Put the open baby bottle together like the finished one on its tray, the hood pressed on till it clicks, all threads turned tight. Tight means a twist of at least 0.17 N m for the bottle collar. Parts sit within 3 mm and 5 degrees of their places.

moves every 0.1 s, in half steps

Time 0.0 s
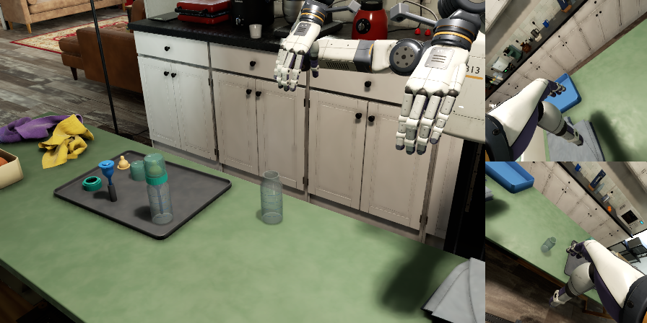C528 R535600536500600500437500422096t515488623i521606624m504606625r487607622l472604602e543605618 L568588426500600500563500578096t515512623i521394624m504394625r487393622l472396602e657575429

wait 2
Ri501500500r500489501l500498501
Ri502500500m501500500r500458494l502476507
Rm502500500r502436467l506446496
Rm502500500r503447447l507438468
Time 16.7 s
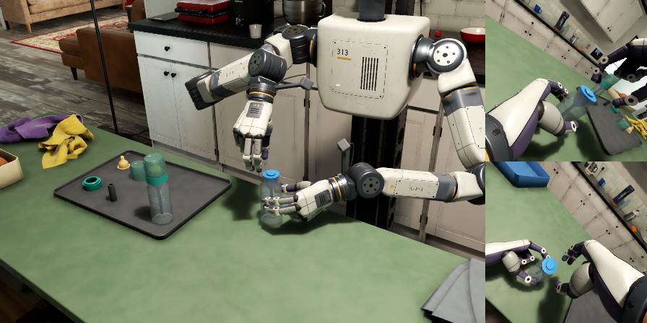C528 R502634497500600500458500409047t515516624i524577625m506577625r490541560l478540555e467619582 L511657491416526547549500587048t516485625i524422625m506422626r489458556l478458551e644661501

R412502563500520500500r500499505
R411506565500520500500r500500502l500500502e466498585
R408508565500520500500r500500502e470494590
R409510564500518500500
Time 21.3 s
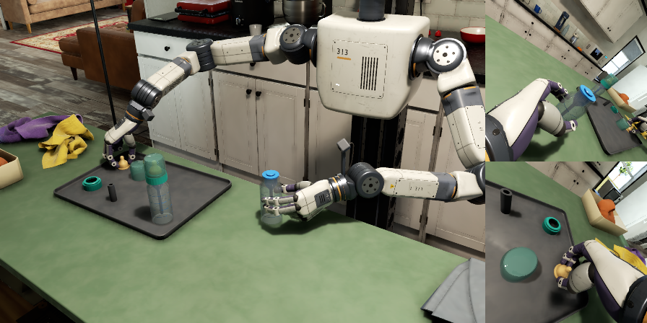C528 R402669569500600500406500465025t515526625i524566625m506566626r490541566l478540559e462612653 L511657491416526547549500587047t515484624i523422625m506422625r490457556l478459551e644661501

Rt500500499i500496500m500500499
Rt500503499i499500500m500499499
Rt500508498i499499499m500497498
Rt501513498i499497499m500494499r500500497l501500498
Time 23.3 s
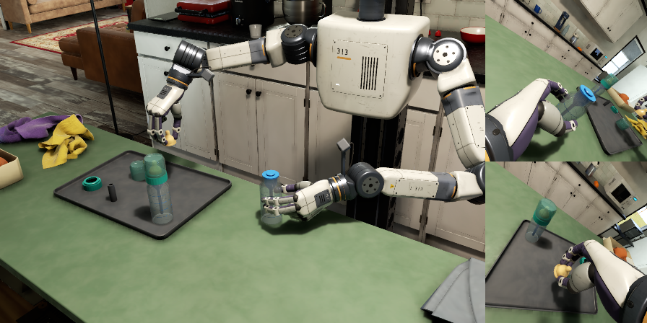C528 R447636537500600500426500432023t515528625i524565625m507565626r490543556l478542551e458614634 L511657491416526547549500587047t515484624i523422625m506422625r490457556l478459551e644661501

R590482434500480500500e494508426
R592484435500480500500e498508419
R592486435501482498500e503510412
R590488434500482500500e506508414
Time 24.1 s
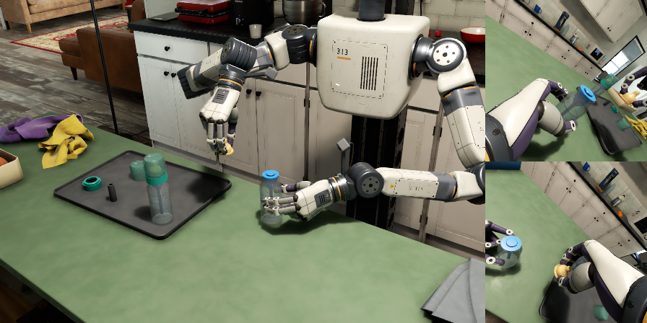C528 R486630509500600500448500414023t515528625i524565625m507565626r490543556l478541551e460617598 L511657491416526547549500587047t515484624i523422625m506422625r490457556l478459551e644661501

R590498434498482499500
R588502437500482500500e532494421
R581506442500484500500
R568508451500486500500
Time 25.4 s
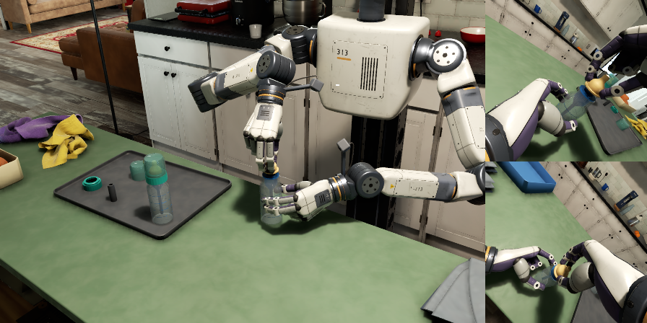C528 R510635492500600499464500407022t516528625i524565625m506565625r490543556l478541551e471619575 L511657491416526547549500587047t515484624i523422625m506422625r490457556l478459551e644661501

R500510500
R500510500
R500510500t500512497i499495498m500494498
R500510500
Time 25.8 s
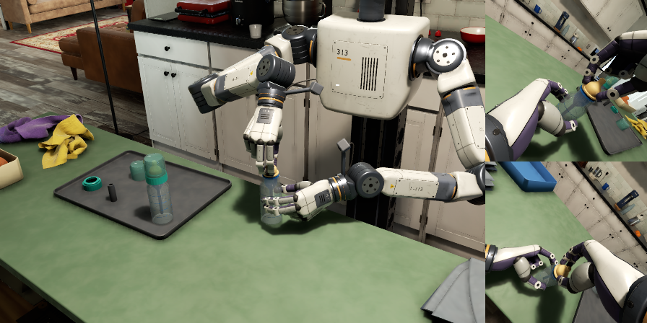C528 R510637492500600500464500407022t516528625i524565625m506565625r490543556l478541551e471620576 L511657491416526547549500587047t515484624i523422625m506422625r490457556l478459551e644661501

R500510500
R500508500
R500500500
hold
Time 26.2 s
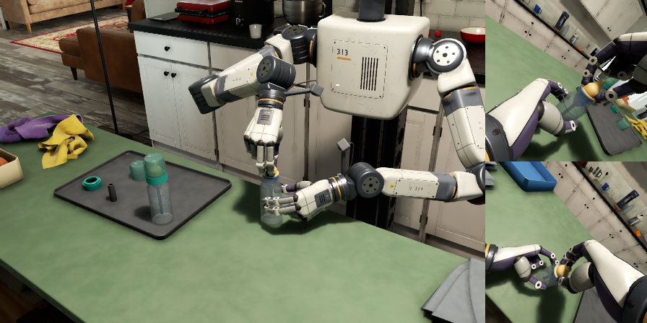C528 R510637492500600499464499407022t516528625i524565625m506565625r490543556l478541551e471620576 L511657491416526547549500587047t515484624i523422625m506422625r490457556l478459551e644661501

hold
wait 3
R500500500500498500500t499508498i499497499m500496499
R500500500500496500500t500502500i500499500m500499500
Rt500498500i500502500m500501500
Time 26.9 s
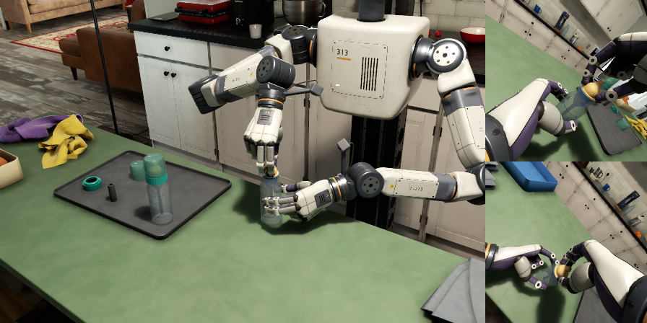C528 R510637492500600500465500406023t515528625i524565625m506565626r490543556l478541551e471620576 L511657491416526547549500587047t515484624i523422625m506422625r490457556l478459551e644661501

R497494501t500496500i500504500m500504500
R492478505500502500500t500493500i500507500m500507500r500499501l500500501
R484466511500504500500t500482499i500519500m500520499r500498504
R459472529500504500500i500516501m500517500r500499503l501498505
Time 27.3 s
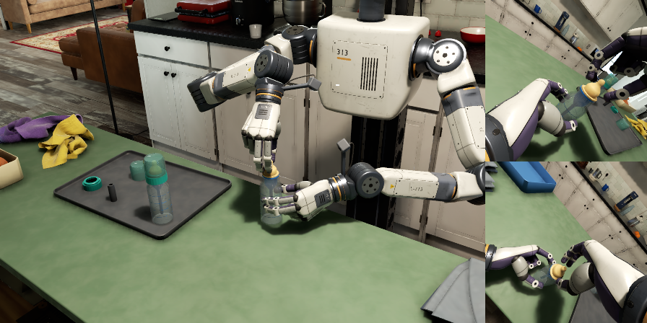C528 R508633493500600499464499407039t515520625i524574625m506574626r490542557l478541552e470618577 L511657491416526547549500587047t515484624i523422625m506422625r490457556l478459551e644661501

R433488543i500511500r500498506l500499503
R415500553501502498500t500496500r500500504l501497504
R410508555500504500500i500501500r500500504l500499504
R409512552r499500503l501499504 Li499517497m500516496
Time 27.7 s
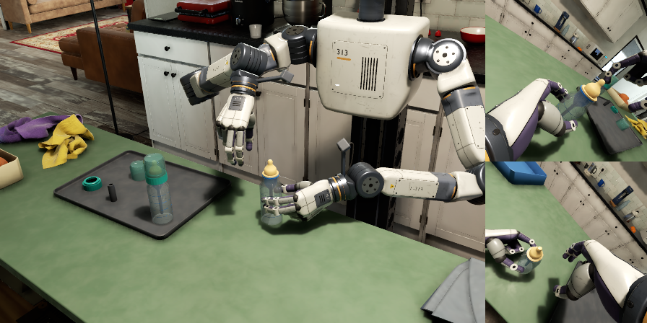C528 R494632502500600500462500407062t515508624i524585625m506585626r490541562l478539556e463619592 L511657491416526547549500587047t515484624i523422625m506422625r490457556l478459551e644661501

R407514551502502501500e472496586
R405514547r500500502
R403516546500504500500r500499501
R403518546r500499501
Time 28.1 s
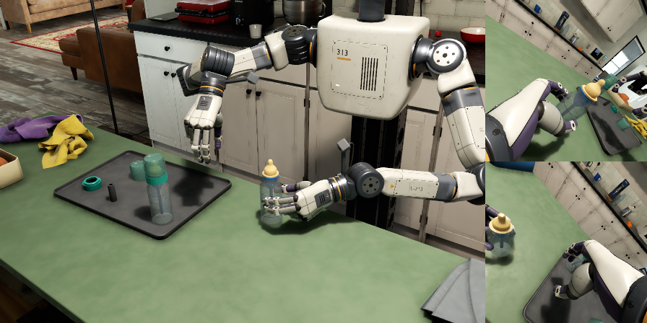C528 R472636514500600500460500408063t515508624i524585626m506586626r490541565l479539559e458619610 L511657491416526547549500587047t515484624i524422625m506422625r490457556l478459551e644661501

R404518544500502500500
R401518542500502500500
R400520539500504500500
R403522539
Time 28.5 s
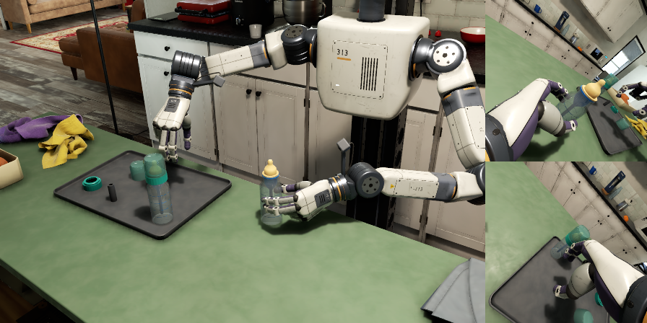C528 R451640523500600500459500409063t515508624i524585626m506586626r490540566l479539559e457618624 L511657491416526547549500587047t515484624i524422625m506422625r490457556l478459551e644661501

R402522536500502500500
R399522534500504500500
R403522532e501492522
R400524532
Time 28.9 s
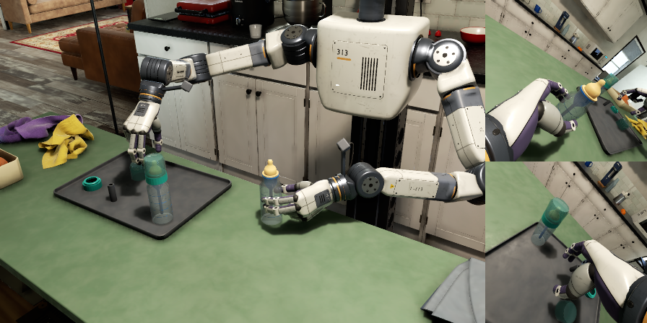C528 R429645531501600500457500410063t515508624i524585626m506586626r490540566l479539559e458617630 L511657491416526547549500587047t515484624i524422625m506422625r490457556l478459551e644661501

R399524529499502502500
R399526527499504502500
R400528525
R402528522502502501500
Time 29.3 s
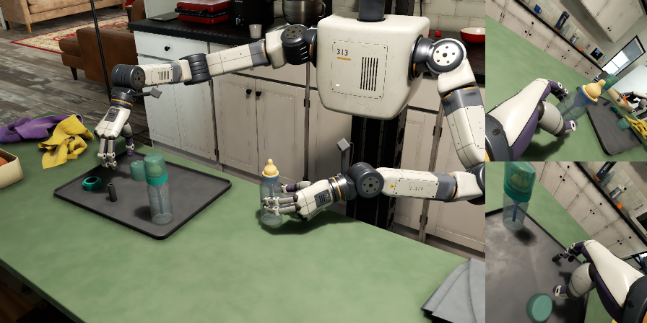C528 R408650537500600499455500410063t515508624i524585626m506586626r490540566l479539559e458618629 L511657491416526547549500587047t515484624i524422625m506422625r490457556l478459551e644661501

R403528520502504501500
R413528515
R427528511
R451528507
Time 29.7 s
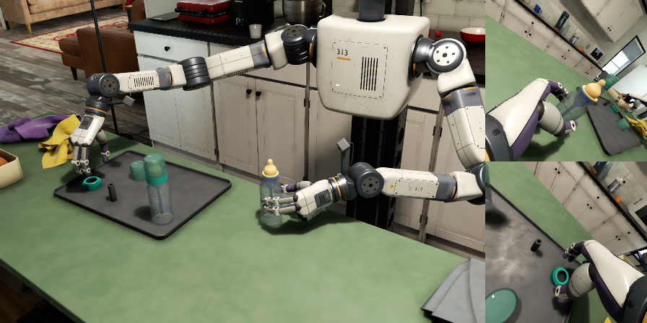C528 R389656541501600500454500411063t515508624i524585626m506586626r490540566l479539559e457618618 L511657491416526547549500587047t515484624i524422625m506422625r490457556l478459551e644661501

R469526504499502502500
R486516500
R496506500
hold
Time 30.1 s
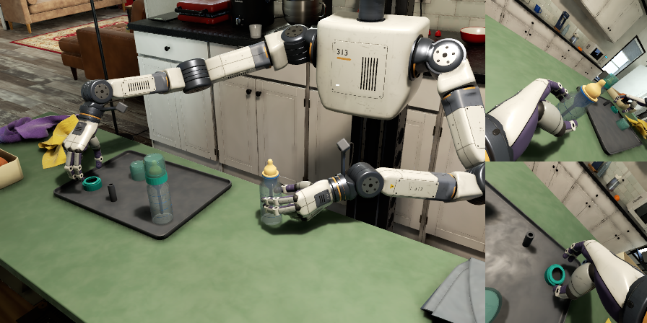C528 R385660541500600499453500412063t515508624i524585626m506586626r490540566l479539559e458618614 L511657491416526547549500587047t515484624i524422625m506422625r490457556l478459551e644661501

hold
R500520500
R500540500
R501546498
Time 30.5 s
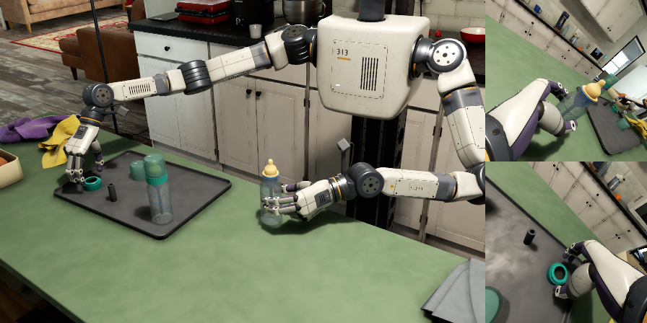C528 R385664541500600500453500412063t515508624i524585626m506586626r490540566l479539559e458620614 L511657491416526547549500587047t515484624i524422625m506422625r490457556l478459551e644661501

R500538500
R500522500
hold
hold
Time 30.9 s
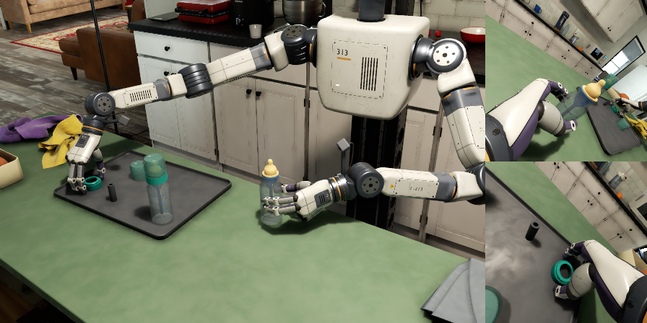C528 R385669541500600499453500412063t515508624i524585626m506586626r490540566l479539559e459622613 L511657491416526547549500587047t515484624i524422625m506422625r490457556l478459551e644661501

hold
Rt500505500i500495500m500495500
hold
Rm500495500
Rt499504500i500495500m500495500
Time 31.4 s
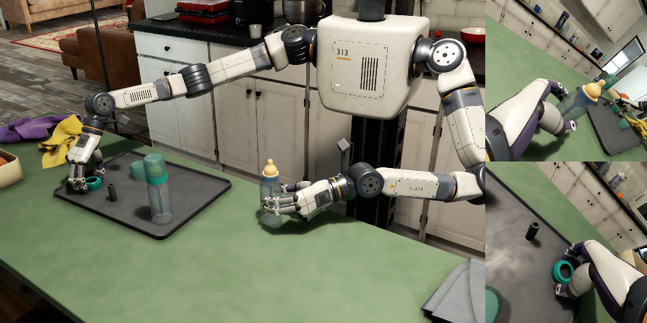C528 R385669541500600500453500412053t516513624i524581626m506581626r490540566l479539559e459622613 L511657491416526547549500587047t515484624i524422625m506422625r490457556l478459551e644661501

Rt499504500i500495500m500495500 Lt503467490m499516496
Ri500495500m500494500
Rt500499500i500494500m500494500
Rt501504499i499498499m500498499
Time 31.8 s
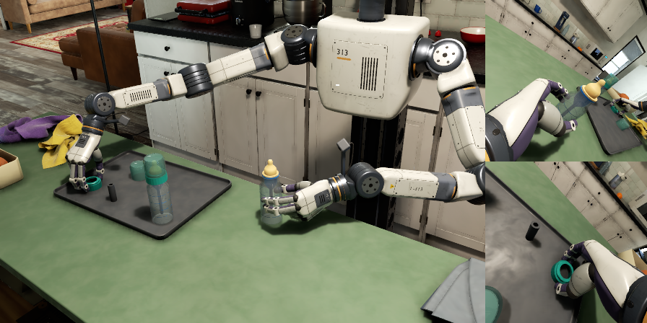C528 R385669541500600500453500412048t515513625i524575626m506575626r490540566l479539559e459622613 L511657491416526547549500587047t515483624i524422625m506422625r490457556l478459551e644661501

Rt501512498i499496499m500496498r500501498l500501498
Rt501521497i499495499m500495498r500500497l501500497
R502488501502498501500t501520497i499492499m500492498
R504468500502494501500t501519497i499490499m500490498r500500497l501501497
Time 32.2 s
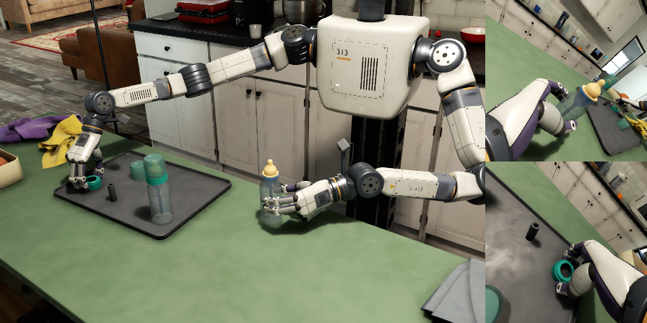C528 R385667541500600500454500411045t515516624i524576625m506576625r490540563l479539556e459622614 L511657491416526547549500587047t515483624i524422625m506422625r490457556l478459551e644661501

R518450497502488501500r500500497l501500498
R542444493502480501500l500500498e493480531
R566440489504470500500t501519497r500500497l500500498
R584440486504464500500
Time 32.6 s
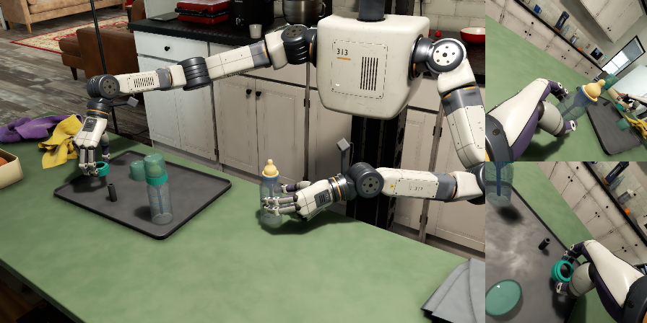C528 R396655539498600502471502404045t515516624i524576626m506576625r490540560l479539554e457618619 L511657491416526547549500587047t515483624i524422625m506422625r490457556l478459551e644661501

R592442481504462500500
R595448479504462500500r500501498l500501498
R600450475504462500500
R600454472504462500500
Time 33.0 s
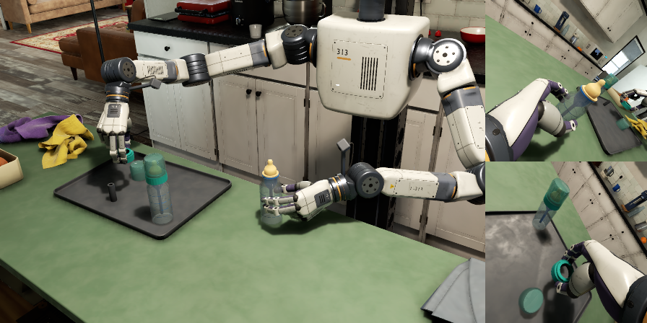C528 R416644535496600505498505400045t515516624i524576626m506576625r490541558l478541552e457616623 L511657491416526547549500587047t515483624i524422625m506422625r490457556l478459551e644661501

R601456471504462500500r500501499l500501499
R599458469504462500500
R600458468504462500500
R602460464504462500500r499501499e499488464
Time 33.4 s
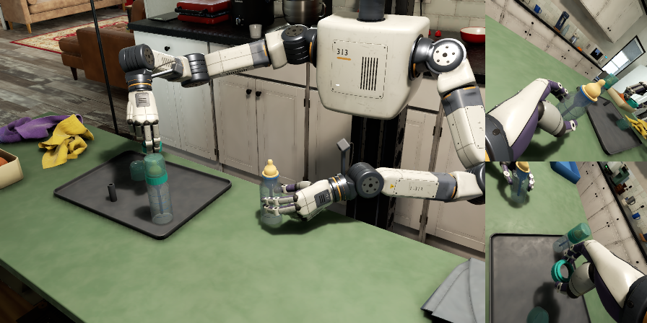C528 R438635528493600507526508404045t515516624i524576626m506576625r490542557l478541551e457615619 L511657491416526547549500587047t515483624i524422625m506422625r490457556l478459551e644661501

R600464463504462500500
R599466462504462500500
R600468461504462500500
R599470458505464503500
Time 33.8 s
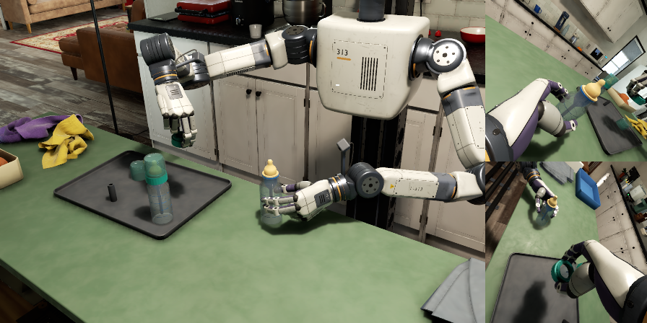C528 R459628520489599507552512415045t515516624i524576626m506576625r489542556l478541551e457613609 L511657491416526547549500587047t515483624i524422625m506422625r490457556l478459551e644661501

R600472456505462503500
R598474455504462500500
R599478453504462500500e521482424
R600482452504462500500
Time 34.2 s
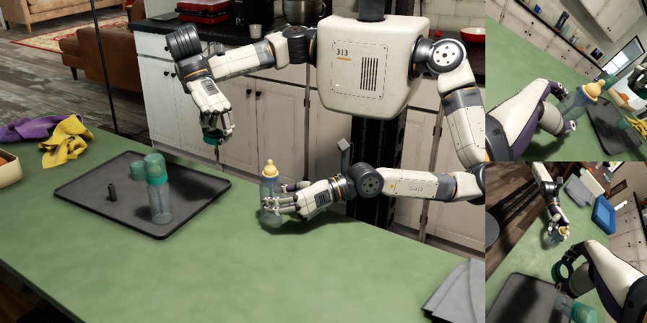C528 R480622510485599507573516434045t515516624i524576626m506576625r489542556l478541551e461611593 L511657491416526547549500587047t515483624i524422625m506422625r490457556l478459551e644661501

R600486449504464500500
R599490446504464500500t500519496r500501499
R595500446505462503500
R590514445503464502500
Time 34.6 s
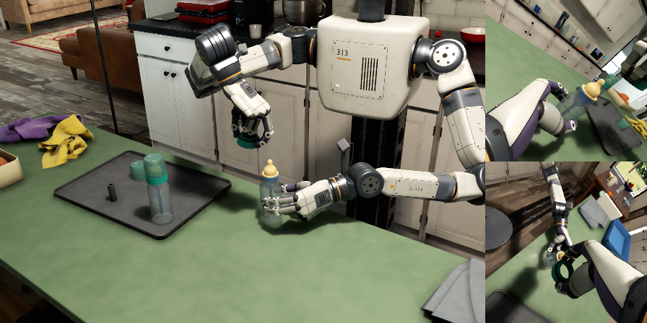C528 R501621498482598507588519457045t514516624i524576626m506576625r490543556l478541551e470608574 L511657491416526547549500587047t515483624i524422625m506422625r490457556l478459551e644661501

R581528449503466502500
R559546461503470502500
R536554475502476501500
R514552490500486500500
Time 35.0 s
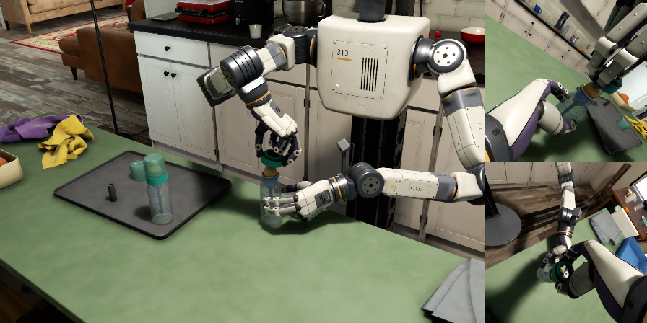C528 R512631491480598505595521476045t514516624i524576626m506576626r490543556l478541551e479610563 L511657491416526547549500587047t515483624i524422625m506422625r490457556l478459551e644661501

R502536497500494500500
R499516502
hold
hold
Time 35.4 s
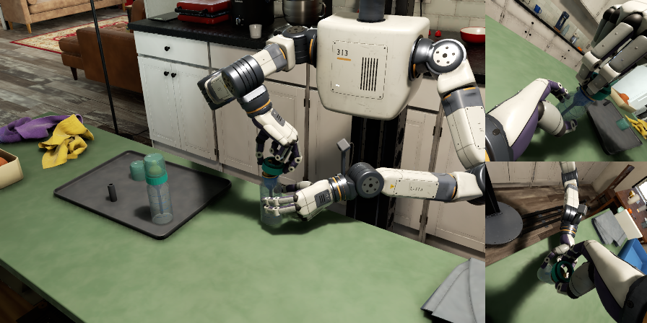C528 R512634491479598505595521477045t514516624i524576626m506576626r490543556l478541551e480612563 L511657491416526547549500587047t515483624i524422625m506422625r490457556l478459551e644661501

hold
R498504499
R497508501
R497510501
R497510501
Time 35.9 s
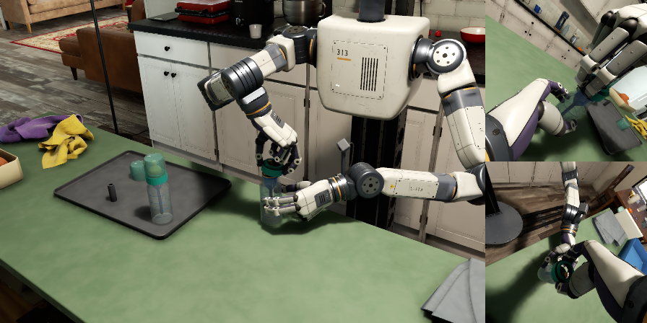C528 R512635491480598505595521477045t514516624i524576626m506576626r490543556l478541551e479613563 L511657491416526547549500587047t515483624i524422625m506422625r490457556l478459551e644661501

R498510499
R498508499
R498506499e496494502
R494504501e495496504
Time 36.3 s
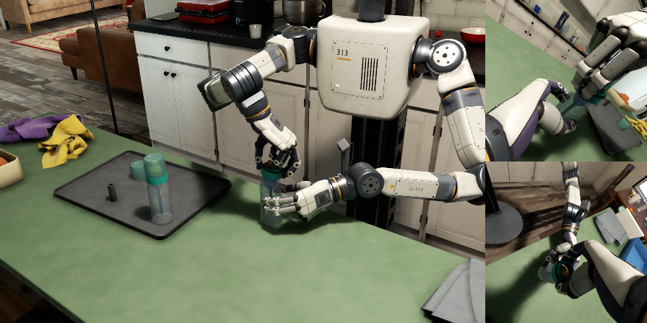C528 R512637491479598505595521477045t514516624i524576626m506576626r490543556l478541551e479613564 L511657491416526547549500587047t515483624i524422625m506422625r490457556l478459551e644661501

R492502502499500497500
R493504503497500489500
R492504502495500478500
R492506502494500472500
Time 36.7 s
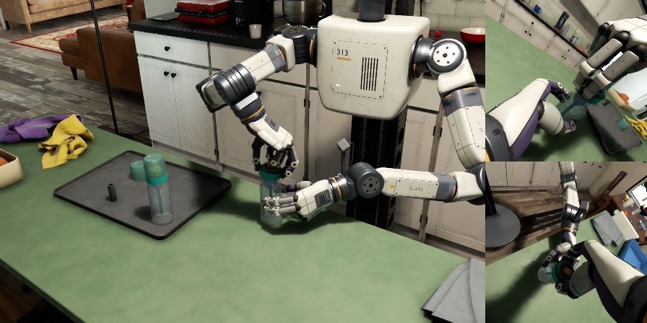C528 R510638491488599503597513477045t514516624i524576626m506576626r490543556l478541551e478616566 L511657491416526547549500587047t515483624i524422625m506422626r490457556l478459551e644661501

R493508500494500475500
R497508501498500485500
R502506501499500494500
R503504499
